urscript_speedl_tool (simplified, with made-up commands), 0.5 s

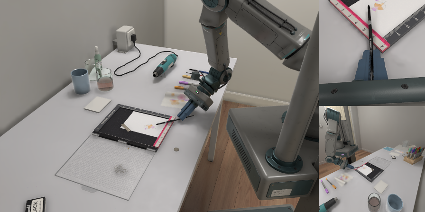R 83 646 871, -67 62 -41, -52 1 86, 4. Camera 1428, 0 57 82, 100 0 0

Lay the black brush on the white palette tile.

speedl(in_tool([0.046, 0.023, -0.014, -0.03, 0.00, 0.02]), a=5)
rq_move(255)
